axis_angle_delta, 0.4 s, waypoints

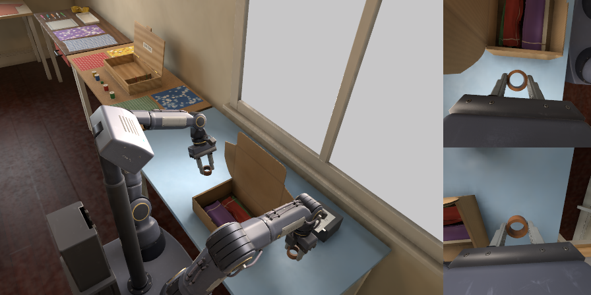R 420 -294 126, 0 0 -100, -1 -100 0, 43. L 406 208 127, 0 -38 -93, -100 1 0, 41. Base. Camera -166 -624 1070, 48 61 -63, 81 -59 3

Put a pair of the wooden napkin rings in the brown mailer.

right position: -5.5 15.8 -0.1; rotation: 0.51 0.86 -0.04 0.3; gripper: 3.8
left position: -4.0 -11.6 0.0; rotation: 0.98 0.14 -0.17 1.6; gripper: 3.8
base: 0.0 0.0 0.0
